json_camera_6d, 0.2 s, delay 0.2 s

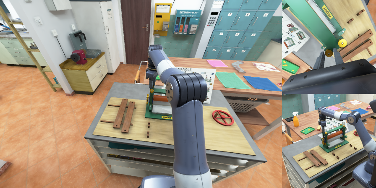R 76 -59 724, 0 75 66, -52 56 -64, 31. Base. Camera 662, 0 -75 -66
{"arm": {"position": [0.076, -0.059, 0.724], "rotation": [0.856, 0.343, -0.387, -0.517, 0.564, -0.644], "gripper": 0.031}, "base": [0.000, 0.000, 0.000]}

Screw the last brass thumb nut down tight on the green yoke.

{"arm": {"position": [0.076, -0.058, 0.724], "rotation": [0.940, -0.228, 0.255, 0.343, 0.619, -0.707], "gripper": 0.031}, "base": [0.000, 0.000, 0.000]}
